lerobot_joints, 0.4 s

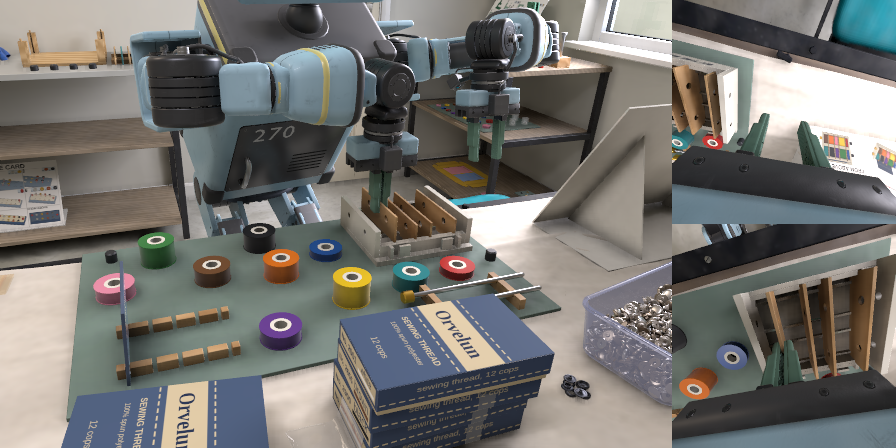R joints 135 14 -93 106 -82 87 -80, 438 3 74, 1 0 -100, 16 99 0, 3. L joints 142 63 -90 132 97 -91 60, 425 253 127, 16 -3 -99, 16 99 0, 40. Torso joints 265. Base. Camera 1150 -495 454, -78 45 -44, 49 87 2
{"right_j1.pos": 134.8, "right_j2.pos": 14.2, "right_j3.pos": -92.5, "right_j4.pos": 105.8, "right_j5.pos": -82.2, "right_j6.pos": 87.4, "right_j7.pos": -79.6, "right_grip.pos": 3, "left_j1.pos": 142.4, "left_j2.pos": 62.9, "left_j3.pos": -90.1, "left_j4.pos": 131.7, "left_j5.pos": 97.3, "left_j6.pos": -91.2, "left_j7.pos": 60.0, "left_grip.pos": 37, "t1.pos": 264.8, "forward.pos": 0.0, "left.pos": 0.0, "turn_left.pos": 0.0}

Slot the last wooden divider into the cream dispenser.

{"right_j1.pos": 134.2, "right_j2.pos": 14.3, "right_j3.pos": -92.6, "right_j4.pos": 105.5, "right_j5.pos": -82.1, "right_j6.pos": 87.2, "right_j7.pos": -80.1, "right_grip.pos": 0, "left_j1.pos": 142.4, "left_j2.pos": 62.9, "left_j3.pos": -90.1, "left_j4.pos": 131.7, "left_j5.pos": 97.3, "left_j6.pos": -91.2, "left_j7.pos": 60.0, "left_grip.pos": 37, "t1.pos": 264.8, "forward.pos": 0.1, "left.pos": 0.0, "turn_left.pos": 0.0}
